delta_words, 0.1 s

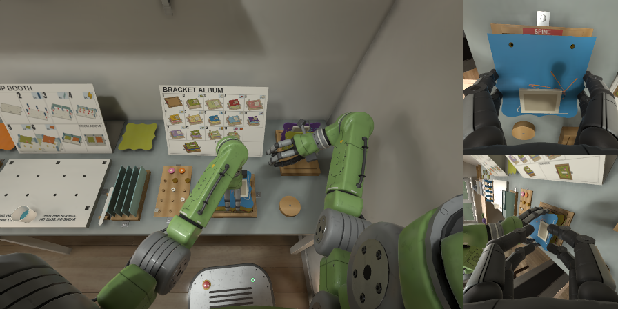R 143 609 380, -76 65 0, 63 74 24, 20, tips 18 -18 146, 18 18 146, -18 18 146, -18 -18 147. L 2 737 324, 1 100 1, -2 -1 100, 126, tips 18 74 146, 18 -74 146, -18 -74 146, -18 74 146. Base. Head -5 57. Camera 799, 0 84 54, 100 0 0

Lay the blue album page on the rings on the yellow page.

Rt500500500i500500500m500501500r500499500 L down 1 tipaway 0 close 10t500490503i500512504m500515504r500485504 B500500500
